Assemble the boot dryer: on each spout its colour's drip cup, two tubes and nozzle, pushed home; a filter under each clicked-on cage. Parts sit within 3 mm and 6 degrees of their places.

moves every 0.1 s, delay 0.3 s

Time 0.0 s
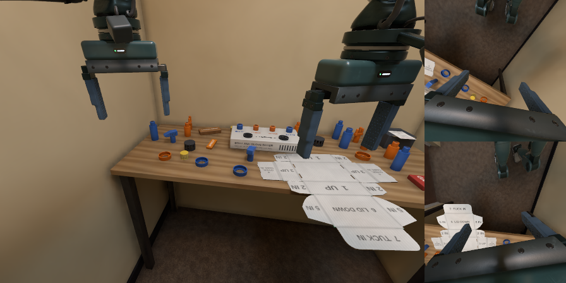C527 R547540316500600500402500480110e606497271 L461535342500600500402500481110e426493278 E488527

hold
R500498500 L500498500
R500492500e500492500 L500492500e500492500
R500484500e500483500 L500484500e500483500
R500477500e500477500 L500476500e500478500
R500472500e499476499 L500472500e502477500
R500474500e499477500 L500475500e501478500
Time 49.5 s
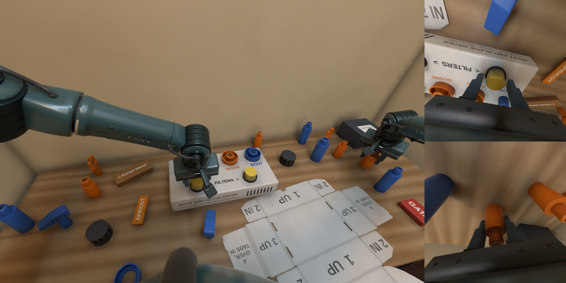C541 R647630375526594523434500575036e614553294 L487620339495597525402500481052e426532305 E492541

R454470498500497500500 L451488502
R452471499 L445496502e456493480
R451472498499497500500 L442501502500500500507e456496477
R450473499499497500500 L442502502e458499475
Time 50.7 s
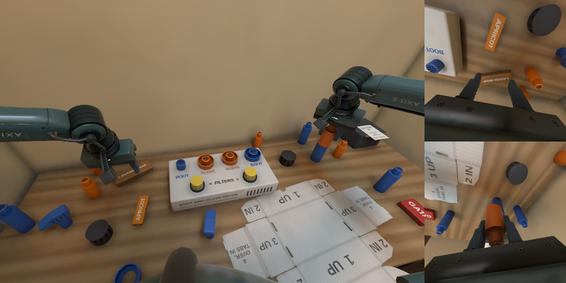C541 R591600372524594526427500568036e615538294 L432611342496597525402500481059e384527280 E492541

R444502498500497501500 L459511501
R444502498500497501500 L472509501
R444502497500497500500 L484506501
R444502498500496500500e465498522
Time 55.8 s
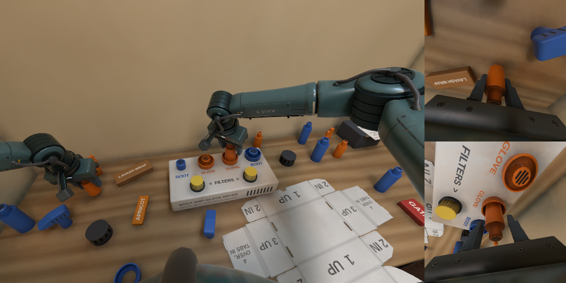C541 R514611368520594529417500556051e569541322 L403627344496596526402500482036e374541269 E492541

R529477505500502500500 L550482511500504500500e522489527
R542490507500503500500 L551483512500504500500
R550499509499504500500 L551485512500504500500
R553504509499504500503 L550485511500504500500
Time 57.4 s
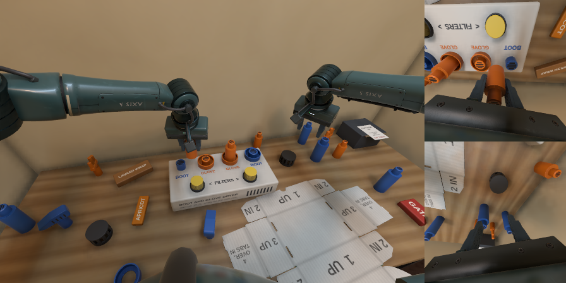C541 R584602380524594525427500569054e607537303 L485605361501596527400500504036e422532305 E492541

R552509509500503499500
R550511508500503499500
R546513508500503500500
R537512506500503500500
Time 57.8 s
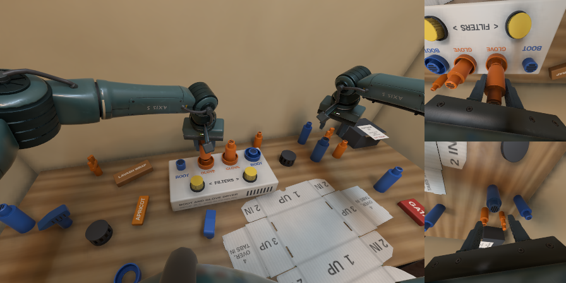C541 R606605384525594524431500572054e610540300 L494608363502596527400500507036e433536307 E492541

R524509504
R513505503
hold
hold
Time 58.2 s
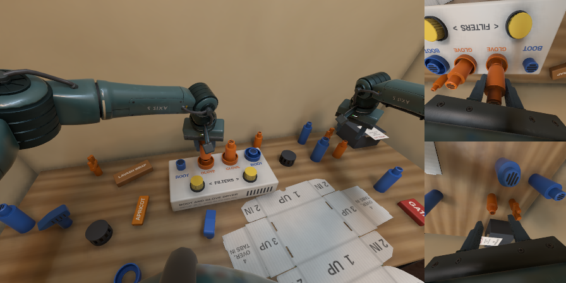C541 R624610387526594522434500575054e609544301 L494608363502596527400500507036e433536307 E492541

hold
hold
R501512501 L501504500
R502524501 L501508501
R501532501 L500511501
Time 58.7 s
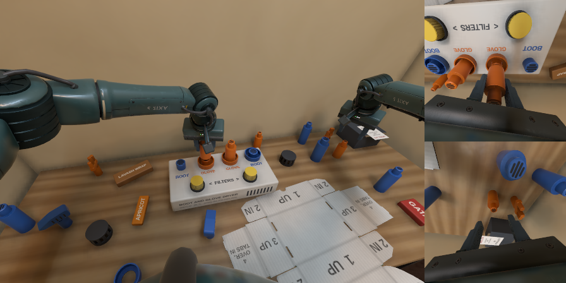C541 R626611388526594522434500575054e608545302 L494608363502596527400500507036e433536307 E492541

R500532501 L500510500
R500533500 L500509500
R500532500 L500508500
R500524500 L500509500
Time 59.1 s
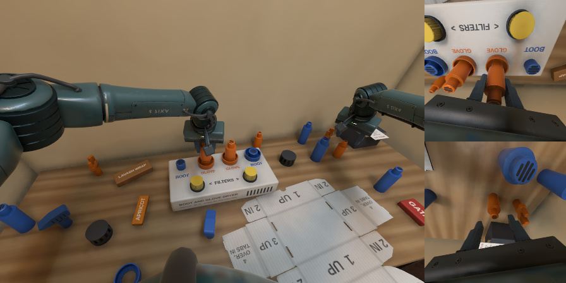C541 R627619388526594522434500575054e606549303 L494611364502596527400500507036e434538307 E492541

R500514500 L500508500
L500508500
R500501500 L500508500
R500500500
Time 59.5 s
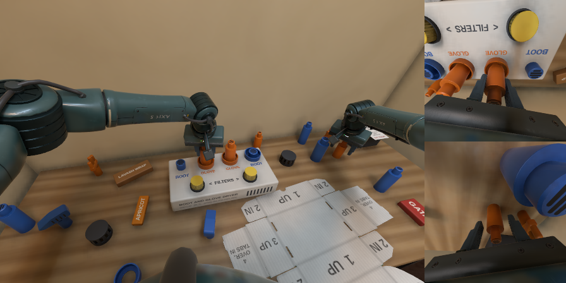C541 R626632388526594522434500575054e602556306 L494615363502596527400500507036e434540307 E492541

L500504500
R500501500500500500472
hold
hold
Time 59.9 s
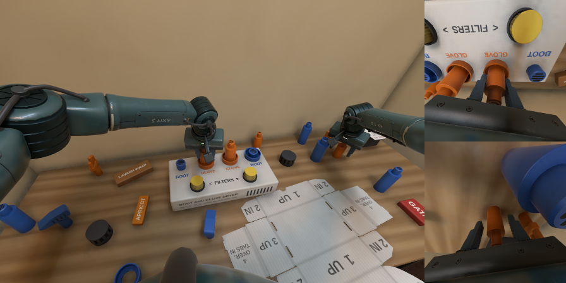C541 R626633389526594522434500575054e602556306 L494617364502596527400500507036e434541308 E492541

hold
hold
hold
R500500501500500500493
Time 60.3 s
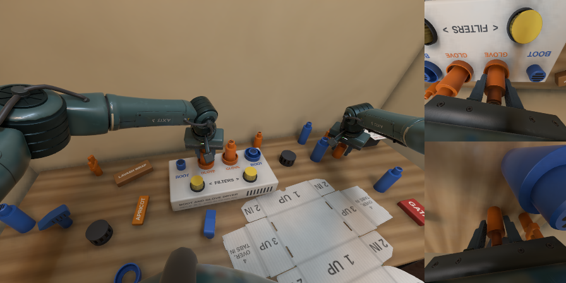C541 R626633388526594522434500575032e602556306 L494617364502596527400500507036e434541308 E492541

R500500501500500500504
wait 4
L500504500500500500515
hold
hold
hold
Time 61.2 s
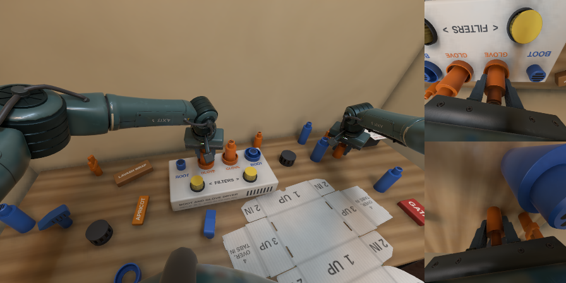C541 R626633389526594523434500575030e602556306 L494617364502596527400500507036e434541308 E492541

hold
hold
R500496499 L500497500
R500490499 L500491500
R497479496500499500500 L500483500
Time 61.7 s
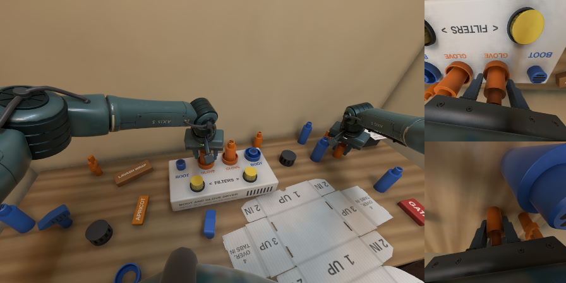C541 R626633388526594522434500575030e602556306 L494618364502596527400500507051e434541307 E492541

R491469490500497500500e522475483 L500477500
R485461484500494500500e528471476 L499469500
R479460479500492500500 L496462499500499500500
R474461478499491501500 L487463499500496500500
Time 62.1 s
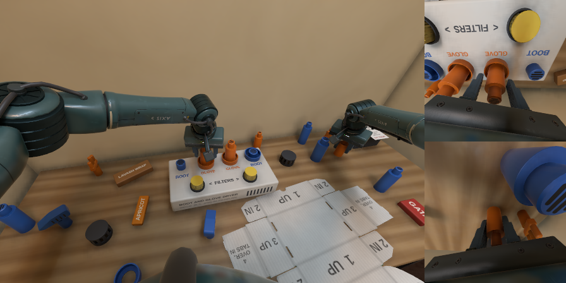C541 R626629388526594523434500575030e604553304 L494614363502596527400500507051e434539307 E492541

R469463479499489501500 L473472498500492500500
R463471482499488500500 L460487498500489500500
R455481484499486500500 L453503497500486500500
R450491490499484500500 L452515496500486500500
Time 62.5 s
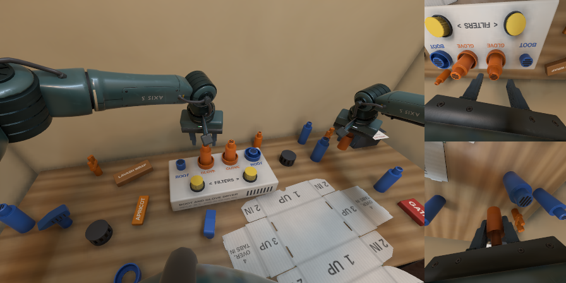C541 R618612380523594526426500568030e615543293 L492600363501596527400500504051e431532306 E492541

R448499497500484500500 L457521496499488500500
R449503505500485501500e489496515 L466518497499490500500
R454504509500487501500e485495520 L477513499500493500500
R464503511500489500500 L488507499
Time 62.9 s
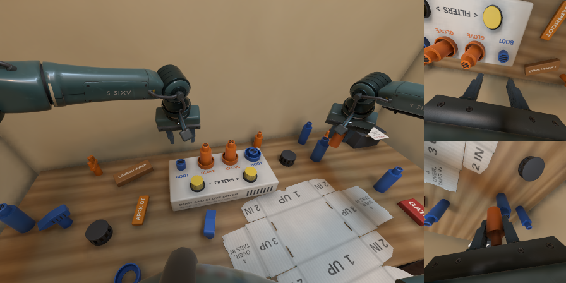C541 R601603373518594529414501552030e619540288 L474599362496596527401500486051e417529303 E492541

R475503509500493500500
R487502505500497501500
R495501502
R499500500500499500500
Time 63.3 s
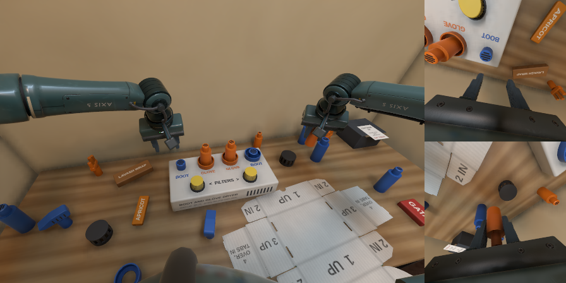C541 R582605376512594532406500534030e614539295 L463605361494596526403500476051e411532301 E492541

hold
hold
B501499505
B503498518
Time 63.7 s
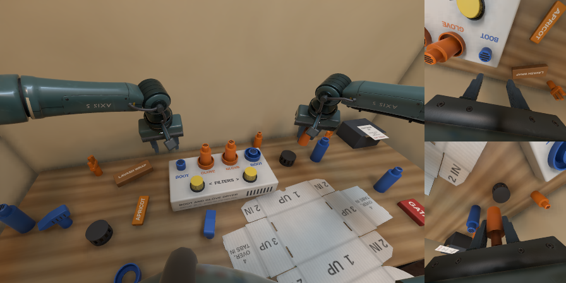C541 R578605377511594533405500531030e612539297 L463605361494596526403500476051e411532301 E492541

L499500500500499500500 B505496532
B506496536
B505497526
R501500500 L501500500
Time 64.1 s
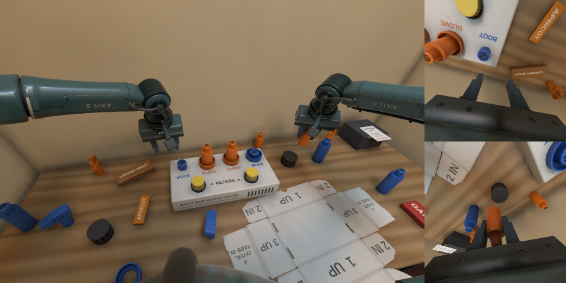C541 R578605377510594533405500531030e612539297 L463605361494596526403500476051e410532301 E492541

hold
hold
hold
hold
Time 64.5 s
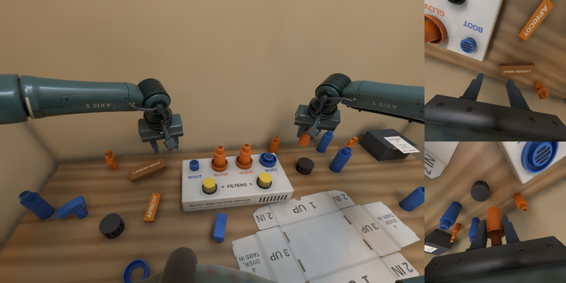C541 R578605377511594532405500531030e612539297 L463605361494596526403500475051e411532300 E492541

R494498499500499500500 L497502496500497500500
R486495497500497500500 L494503492500494500500
R473490494500494500500 L488506485501489500500
R462487491500491500500 L483509479501485500500
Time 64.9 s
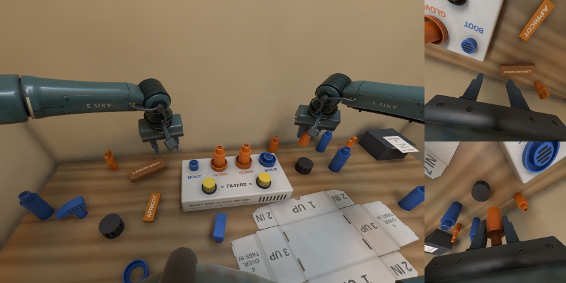C541 R578605377511594533405500531030e612539297 L463605361493596526403500475051e411532301 E492541

R455485490501490500500 L480511475501483501500
R452484489501489500500 L479512474501481501527
R451484489500489500500 L480512473501481501500
R451484489500489500500e484489513 L479512473501481501500
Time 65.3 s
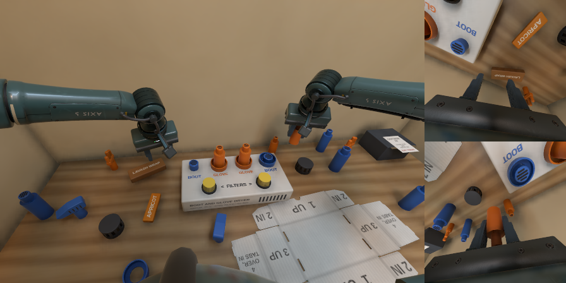C541 R566601374507594534402500521030e610538299 L457608354489596526409500459051e407531299 E492541

R452484489500489500500e481488514 L479511473501481501500
R451486488500489500500e480490514 L479512473501481500500
R454493489500489500500e480495514 L480512473500481501500
R460500491500491501500e480496513 L480512473500481501500
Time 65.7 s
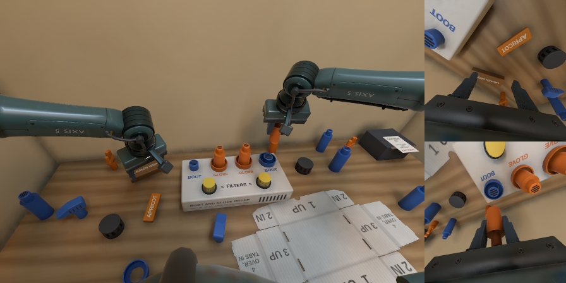C541 R546594369502593535400500506030e605535304 L449613343481595523424500436078e400531295 E492541

R471504493500493501500e485501510 L480512472500481501500
R482505495501496500500e491502506 L479512472501481501500
R492503498 L480512472501481501500
R498502500500499500500 L481512472500481501500
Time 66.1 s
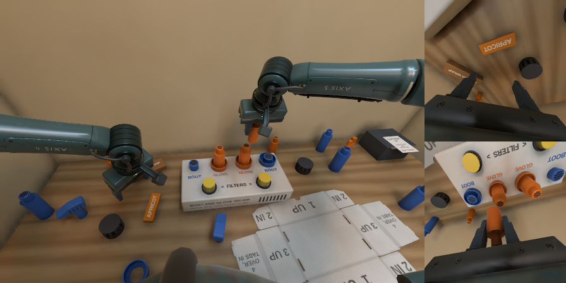C541 R528592365497594535400500491030e596532310 L440618332474595518444500417078e395533292 E492541

L481512474500482501500
L483511477500484501500
L488509483500488501500
L492506489499493501500
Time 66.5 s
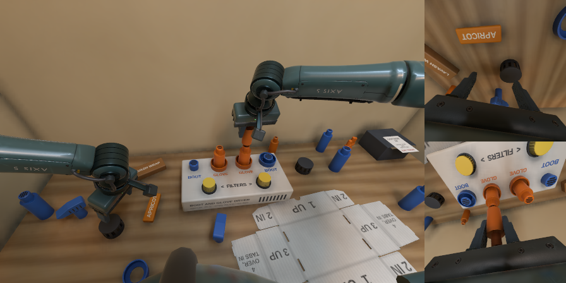C541 R524593364496593536401500488030e593532312 L432623320469594510469500405078e389535287 E492541

L496502495
L499500499500499500500
L500500500
hold
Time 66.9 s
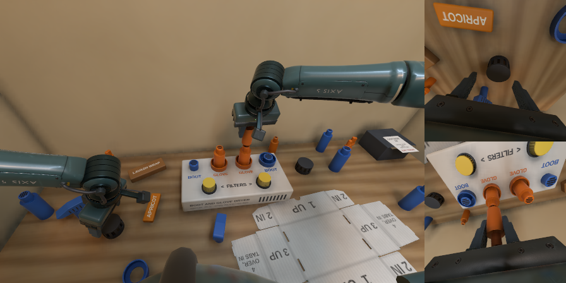C541 R524593364496593536401500488030e594532312 L427626314466594505484500401078e385538284 E492541

L500501500
R500504499 L499505499
R500508499 L499512498e503504503
R501510499 L499519499
R501509500 L500523500e503517504
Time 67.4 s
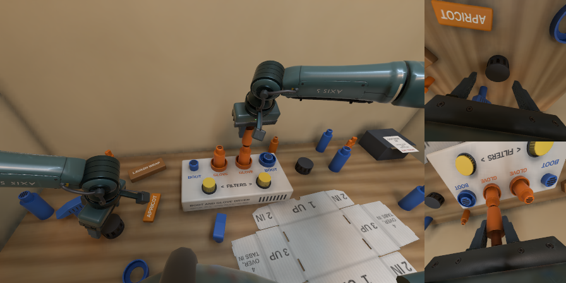C541 R524593364496593536401500488030e594532312 L427627314466594505484500401078e385538284 E492541

R500509500 L500520500e499519501
R499508500e499502501 L500513500e499515499
R500509500 L500506500
R500508500
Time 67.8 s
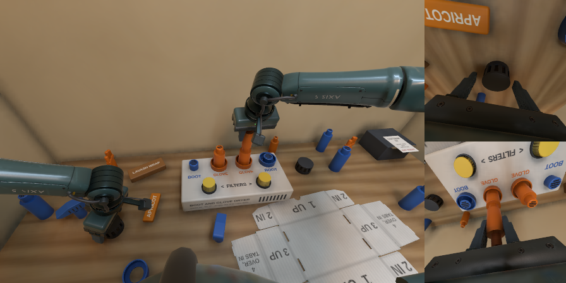C541 R525597364496593536401500488030e594534312 L426635313466594505484500401078e386542285 E492541

R500509499
R500508500
R500505500
hold
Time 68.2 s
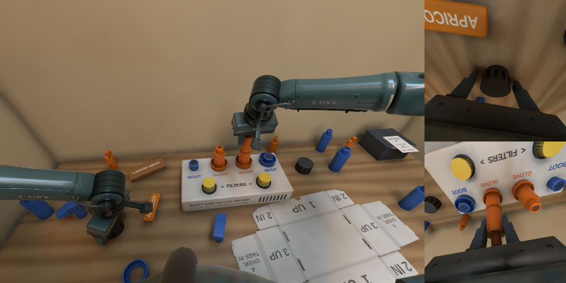C541 R525601364496593536401500488030e593535312 L426637313466594505484500401078e386546285 E492541

L500500500500500500468
hold
hold
hold
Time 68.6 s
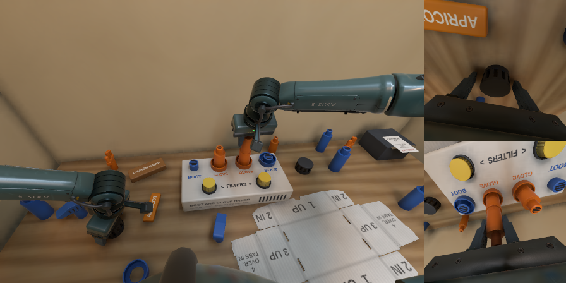C541 R525601364496593536401500488030e593536313 L426637313466594506484500401076e386546285 E492541

hold
hold
hold
hold
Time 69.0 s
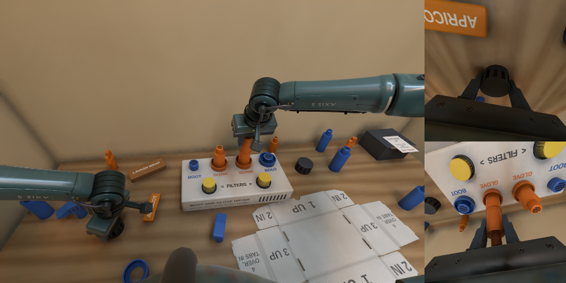C541 R525601364496593536401500488030e593536313 L426637313466594506484500401054e386546285 E492541

R500505500500500500515
hold
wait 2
R500495500 L500497500
R500489500 L501490500
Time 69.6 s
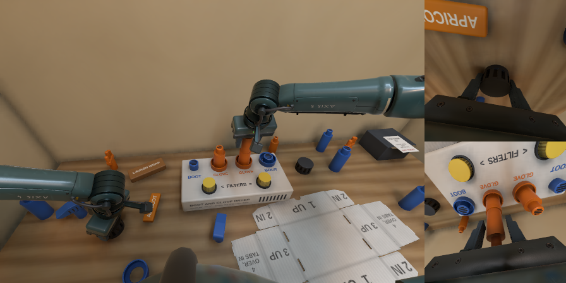C541 R525603364496593536401500488045e593536312 L426637313466594506484500401054e386546285 E492541

R500481500 L509481503500502500500
R500474500 L521474507500504500500
R502467502 L533472512500507500500
R504460504 L542475515500509500500
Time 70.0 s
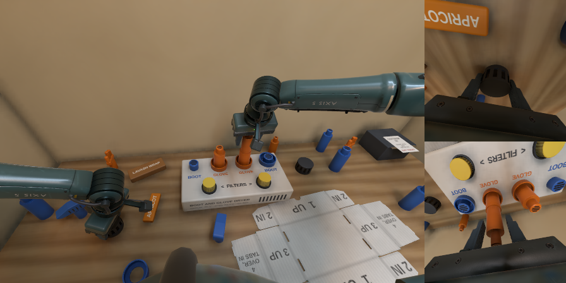C541 R524600364496593536401500488045e593535312 L427634313466594506484500401054e385545284 E492541

R512465510 L546478517500510500500
R523479519499501500500 L548481518500510500500
R531499527 L549481518500510500500
R533519529 L549481518500510500500
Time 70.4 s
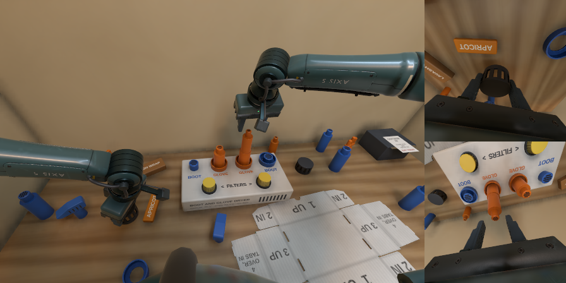C541 R526585365496593536401500488045e594530311 L441623318467594509473500404054e392540291 E492541

R533533527500500500508 L548481518500510499500e539491517
R532538526 L548481518500510500500
R531539526 L548482517500510500500
R531539526500501499500 L549484517500511500500
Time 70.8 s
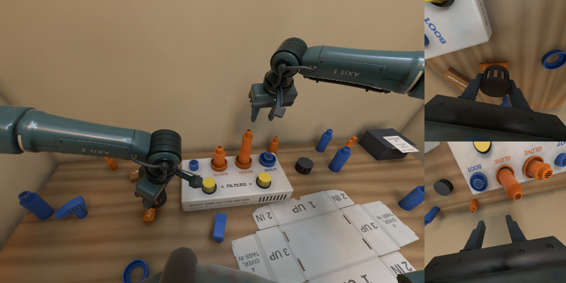C541 R538587376496594535401500489046e598531309 L462615326469594514459500409054e408538300 E492541

R530537525 L547491517500510499500
R528535524 L544501516500510499500
R523529519500500500500 L536507513500508500500
R516520513 L524508509501505500500
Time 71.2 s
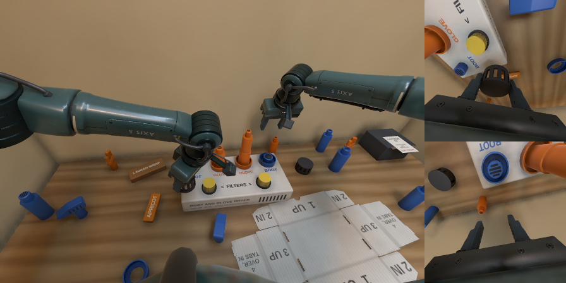C541 R551604387497594534401500490053e599539309 L482608333471594518446499416054e425535306 E492541

R508510507500500500500 L513505505501503500500
hold
R500500501
hold
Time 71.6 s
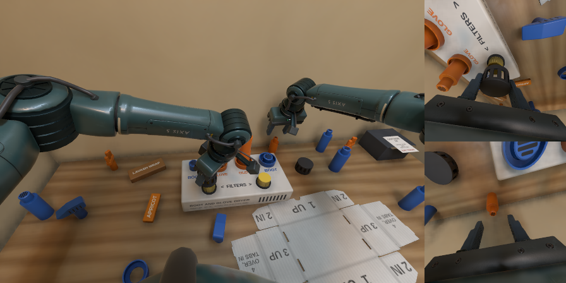C541 R559614394496594534401500490053e597546311 L495611337473594521438500421054e439538307 E492541

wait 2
R500506500 L500505500
R500513500e497502502 L500509500
R500522500 L500513500
R500528500 L500513500
